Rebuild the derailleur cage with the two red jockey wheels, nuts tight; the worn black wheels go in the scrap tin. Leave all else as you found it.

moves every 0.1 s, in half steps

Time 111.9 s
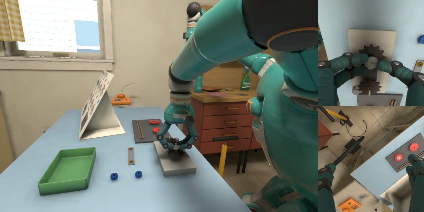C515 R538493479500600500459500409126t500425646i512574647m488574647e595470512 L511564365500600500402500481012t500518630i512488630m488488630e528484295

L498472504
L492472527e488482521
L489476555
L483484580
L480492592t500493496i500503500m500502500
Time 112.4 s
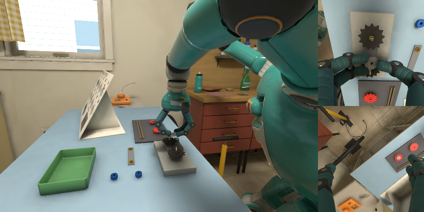C515 R538493479500600500459500409126t500425646i512574647m488574647e595470512 L509557375500600500402500481012t500518630i512488630m488489630e522480304

L479496596
L479498598
L479500596e469494595
L479502598e475496597
L477506599e479506594
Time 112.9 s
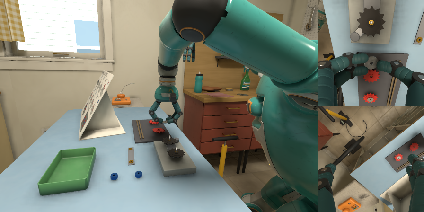C515 R538493479500600500459500409126t500425646i512574647m488574647e595470512 L502556402500600500402500481012t500518630i512488631m488488631e512479331

L479512594e484512592
L480524592
L482532586502500500500
L486544564
L492550539
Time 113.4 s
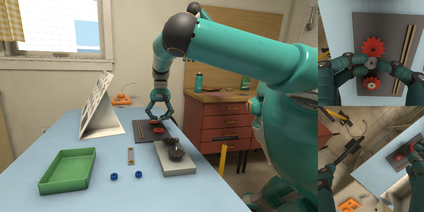C515 R538493479500600500459500409126t500425646i512574647m488574647e595470512 L497564426500600500402500480012t500518630i512488631m488488631e508485355

L496532516
hold
hold
hold
L502516480
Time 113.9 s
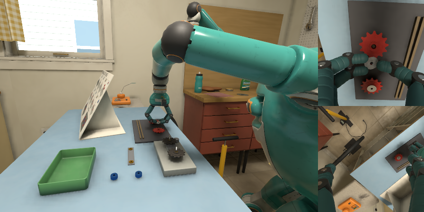C515 R538493479500600500459500409126t500425646i512574647m488574647e595470512 L497568428500600500402500480012t500518630i512488631m488488631e508488357

L502528462
L501528472
L499520490
hold
hold
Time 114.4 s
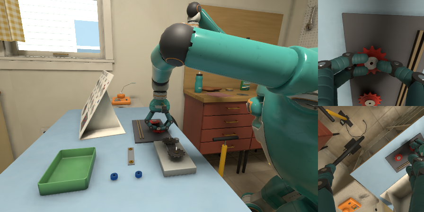C515 R538493479500600500459500409126t500425646i512574647m488574647e595470512 L497574422500600500402500480012t500518630i512488631m488488631e507490353

L500502500
hold
hold
Lt500495496i500503498m500502499
Lt500498499i500501500m500501500
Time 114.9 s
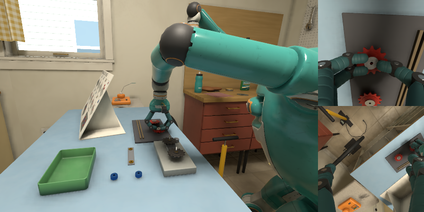C515 R538493479500600500459500409126t500425646i512574647m488574647e595470512 L497574422499600500402500480012t500518630i512488631m488488631e507490353

Lt500501500i500499500m500499500
L500498500t500502500i500498500m500498500
L500482500t500504500i500496500m500497500
L500466500t500505500i500495500m500495500
L500456500t500507500i500490500m500490500
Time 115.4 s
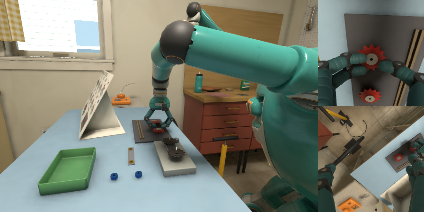C515 R538493479500600500459500409126t500425646i512574647m488574647e595470512 L497570422499600500402500480020t500521630i512484631m488485631e507488352

L500458500t500504500
L500474500
hold
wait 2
Lm500499500
Lt500505506i500495506m500494506
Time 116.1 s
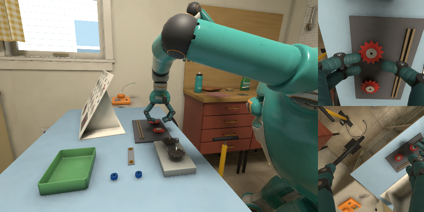C515 R538493479500600500459500409126t500425646i512574647m488574647e595470512 L497564422500600500402500480033t500526630i512476631m488476631e508485351

Lt500519514i500479514m500479514
Lt500537516i500462516m500462516
Lt500538510i500458509m500458509
Lt500531502
Li500486498m500486498
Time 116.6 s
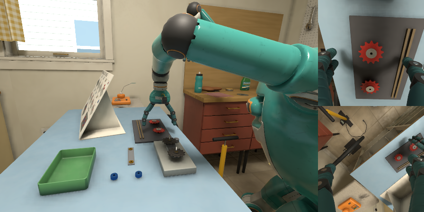C515 R538493479500600500459500409126t500425646i512574647m488574647e595470512 L497564422500600500402500480125t500571647i512428647m488429647e508485351

Li500496499m500495499
Lm500498500
L500496500t500496500i500504500m500505500
L501476492500504500500t500488500i500512500m500513500e503482492
L506454477500508500500i500512500e510466475
L513450449500510500500t500490499i500511499m500511499e509470445
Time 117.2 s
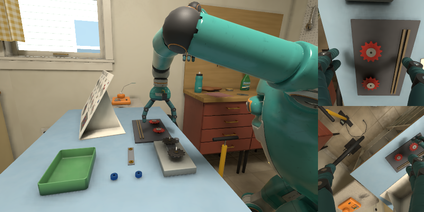C515 R538493479499600500459500409126t500425646i512574647m488574647e595469512 L497559420499600501401500483110t500565646i512437647m488437647e509481349

L521464420498512500500t500493500i500511500m500511500e510480415
L523474405500514500500t500494500i500512500m500512500e515484404
L525492401498514500500t500495500i500512500m500513500e519490406
L525510401498514500500t500494500i500512500m500512500e523498407
L522522408500514498500t500493499i500505500m500505500
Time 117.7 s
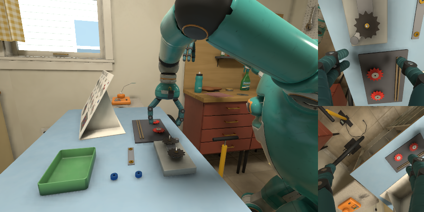C515 R538493479499600500459500409126t500425646i512574647m488574647e595470512 L503554398499600500400499495087t500556646i512452647m488452646e514478323

L517540428500512498500t500491499i500505500m500505500
L512552455498508500500t500491500i500503500
L506550479498504500500t500501500i500502500m500502500
L501536494t500499501i500505500m500505500
L500518500t500497500i500501500m500501500
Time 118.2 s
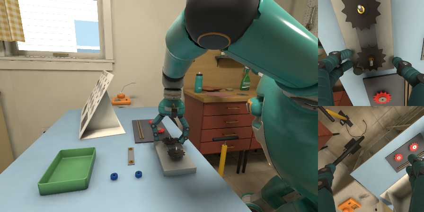C515 R538493479500600500459500409126t500425646i512574647m488574647e595470512 L507566384500600500400500503072t500548646i512459647m488459646e516483314

Lt500495500
Lt500495500
Lt500499500i500501500m500501500
Lt500496500i500504500m500504500
L498500500t500489500i500511500m500511500
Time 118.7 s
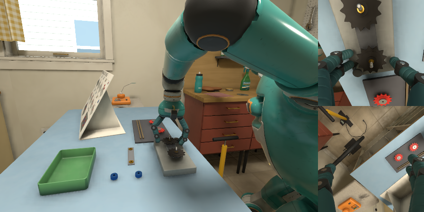C515 R538493479500600500459500409126t500425646i512574647m488574647e595470512 L507566384500600500400500503063t500542646i512462647m488462646e515483314

Lt500488500i500506500m500505500
Lt500495500i500505500m500505500
L500500502i500501500m500501500
Lt500497499i500504499m500504499
Lt500492498i500506499m500506499
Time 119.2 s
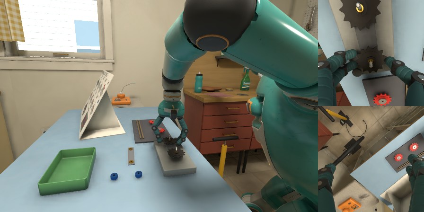C515 R538493479500600500459500409126t500425646i512574647m488574647e595470512 L507566384500600500400500503050t500535646i512467646m488467646e515483314

Li500506499m500506499
Lt500492498i500507499m500506499
hold
Lm500507499
Lt500493499
L500498500
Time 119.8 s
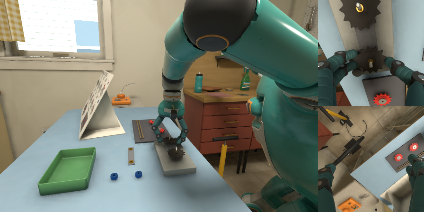C515 R538493479500600500459500409126t500425646i512574647m488574647e595470512 L507566384500600500400500503049t500534645i512468646m488468646e515483314

L500486500
L500472500
L500464500
L494460497500502500500
L471462487500510500500
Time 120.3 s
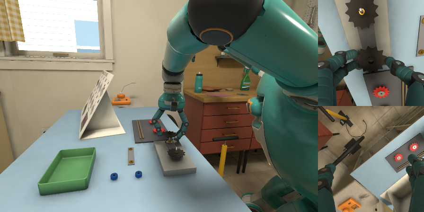C515 R538493479500600500459500409126t500425646i512574647m488574647e595470512 L506559384500600500400500503049t500534645i512468646m488468646e517481313

L443468475500518500500
L423480467498526498500
L414490464498532500500e503502492
L408494460500534500500
L408494460500534500500
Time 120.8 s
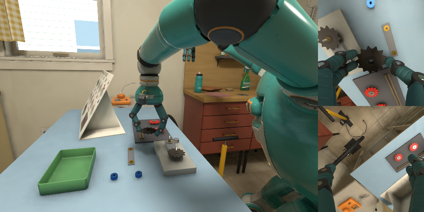C515 R538493479500600500459500409126t500425646i512574647m488574647e595470512 L488554376500600500403500525049t500534645i512468646m488468646e518482309

L408498460500536502500
L408500462498536502500
L410502462498536502500
L408504462500536502500
L410510460500536500500
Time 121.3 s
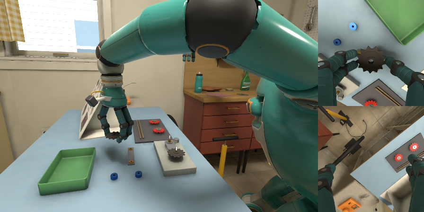C515 R538493479500600500459500409126t500425646i512574647m488574647e595470512 L463553365500600500417500555049t500534645i512468646m488468646e514486314

L410514462500536500500
L412524464500534502500
L416534466498534502500
L437546474498530502500
L460552484500524502500
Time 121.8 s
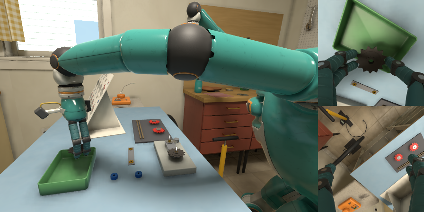C515 R538493479500600500459500409126t500425646i512574647m488574647e595470512 L439561355501600500441501580049t500534645i512468646m488468646e507497328

L479534492
L494510499500504502500
hold
L500500500
hold
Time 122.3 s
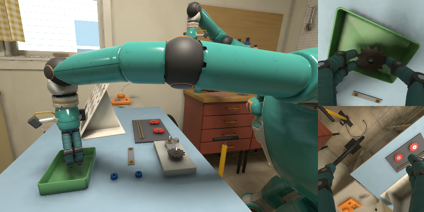C515 R538493479500600500459500409126t500425646i512574647m488574647e595470512 L436565354500600500446500584049t500534645i512468646m488468646e507500331

L500504500
L498518500
L494532499
L494534499
L496528496
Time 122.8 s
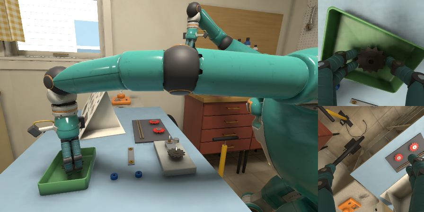C515 R538494479500600500459500409126t500425646i512574647m488574647e595470512 L435571353500600500446500584049t500534645i512468646m488468646e506503332

L498524498
L498520498
L498510500
hold
hold
L500504500t500494499i500504499m500504499
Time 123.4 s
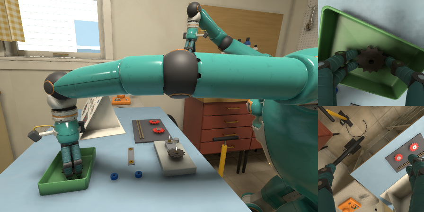C515 R538493479500600500459500409126t500425646i512574647m488574647e595470512 L435574353500600500445500584049t500534645i512468646m488469646e506506333

L500500500t500498500i500501500m500501500
Lt500501500i500499500m500499500
L500498500t500502500i500498500m500498500
L500490500t500503500i500497500m500496500
L500478500t500504500i500495500m500495500
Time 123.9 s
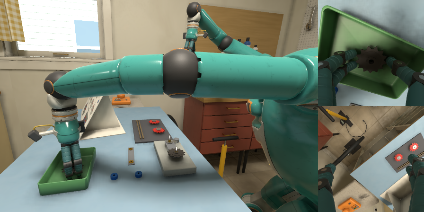C515 R538493479500600500459500409126t500425646i512574647m488574647e595470512 L435574353500600500446500584052t500536645i512467646m488467646e506505333

L500464500t500506500i500493500m500493500
L504456504t500504500
L525456526e510458477
L549462548500498500500e513450465
L566472560i500499501e515458462
